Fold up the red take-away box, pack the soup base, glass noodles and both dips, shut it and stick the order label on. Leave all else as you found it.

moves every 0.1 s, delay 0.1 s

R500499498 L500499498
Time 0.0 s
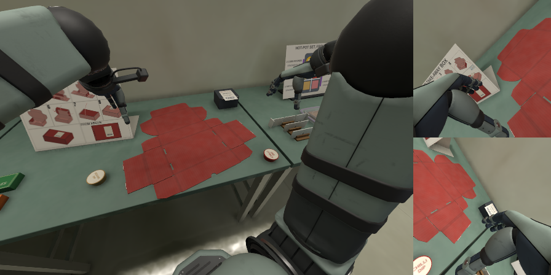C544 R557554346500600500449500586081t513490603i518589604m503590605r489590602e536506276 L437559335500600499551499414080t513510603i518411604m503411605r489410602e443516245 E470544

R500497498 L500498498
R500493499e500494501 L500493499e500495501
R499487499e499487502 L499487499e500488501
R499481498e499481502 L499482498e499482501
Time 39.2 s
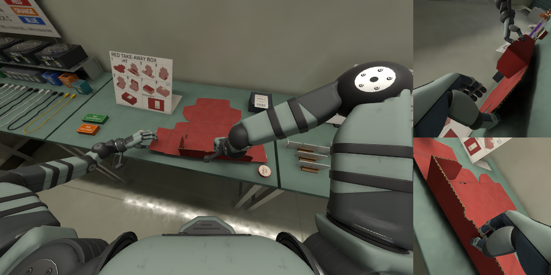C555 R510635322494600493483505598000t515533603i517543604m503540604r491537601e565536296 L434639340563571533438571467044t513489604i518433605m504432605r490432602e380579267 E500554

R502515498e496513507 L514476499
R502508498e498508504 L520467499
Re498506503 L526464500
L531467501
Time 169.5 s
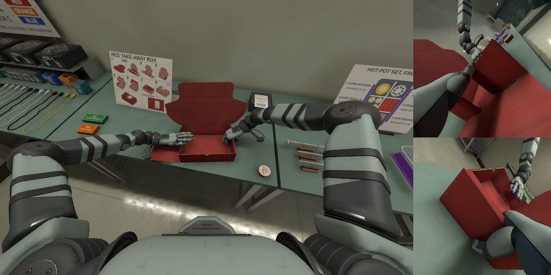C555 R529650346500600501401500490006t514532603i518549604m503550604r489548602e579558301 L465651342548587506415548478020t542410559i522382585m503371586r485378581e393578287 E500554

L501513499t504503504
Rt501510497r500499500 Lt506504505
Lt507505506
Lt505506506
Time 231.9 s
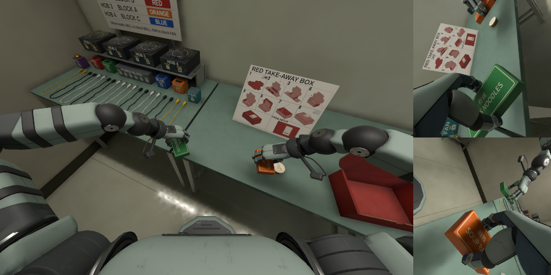C555 R554621307502599517401500512053t512506604i520571605m505571605r491536547e621555249 L468621327494599516407500464053t513493605i520428606m506428605r492464547e392549280 E500554

B497490498
B495483497
B493477496
B491470494
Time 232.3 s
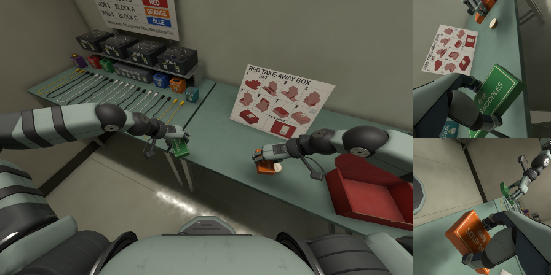C555 R554621307502599517401500512053t512506604i520571605m505571605r491536547e622555248 L469621327494599516407500464053t513493605i520428606m506428605r492464547e393549279 E500554

B489463493
Lt500479497 B487457492
B485451491
B484447489
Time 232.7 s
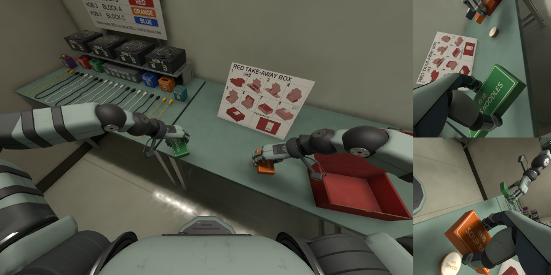C555 R554621307502599517401500512053t512506604i520571605m505571605r491536547e619555250 L469621327494599516407500464053t513493604i520428606m506428605r492464547e390549280 E500554

B483443488
B481439488
B480435488
B480433487
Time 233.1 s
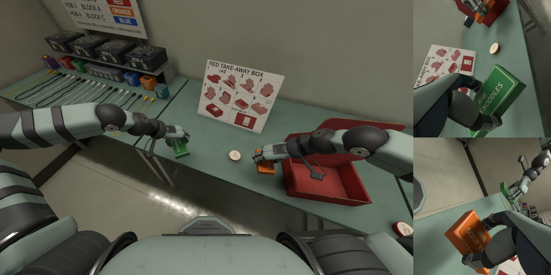C555 R554621307502599517401500512053t512506604i520571605m505571605r491536547e618555250 L469621327494599516407500464053t512493604i520428606m506428605r492464547e388549280 E500554

B479431486
B478429486
Rt503522497 B479429487
B479429487
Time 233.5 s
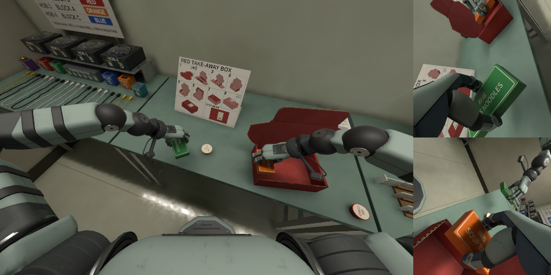C555 R554621307502599517401500512053t512506604i520571605m505571605r491536547e617555250 L469621327494599516407500464053t512493604i520428606m506428605r492464547e388549280 E500554

B479431487
B479433487
B480435487
Rt500522497 B481438488
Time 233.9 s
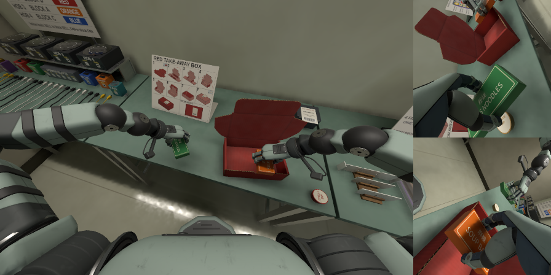C555 R553621307502599517401500512053t514506604i520571605m505571605r491536547e617555250 L468621328494599516407500464053t512493604i520428606m506428605r492464547e388549280 E500554

B482442488
B484446489
B486451491
B487456492
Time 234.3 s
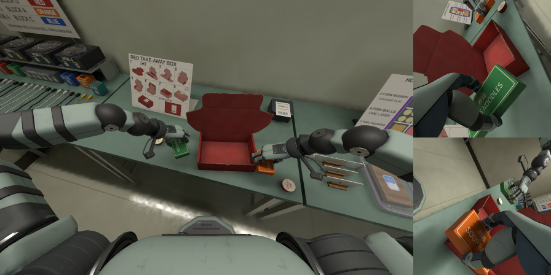C555 R553621307502599517401500512053t513506604i520571605m505571605r491536547e618555250 L468621328494599516407500464053t512493604i520428606m506428605r492464547e388549280 E500554

B488463493
B490469494
B493475495
B495482496
